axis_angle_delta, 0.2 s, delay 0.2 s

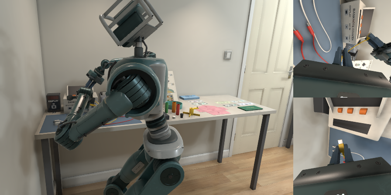R 356 -463 181, 59 12 -80, -61 -57 -54, 14. L 319 -299 123, 15 -85 -50, -16 -52 84, 7. Base. Camera 57 863 460, -8 -97 -24, -100 7 3

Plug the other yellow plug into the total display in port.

right position: 4.6 3.2 -5.5; rotation: -0.31 0.72 -0.63 29.6; gripper: 0.0
left position: 5.6 7.8 5.6; rotation: 0.69 0.32 0.66 11.8; gripper: 0.0
base: 0.0 0.0 0.0
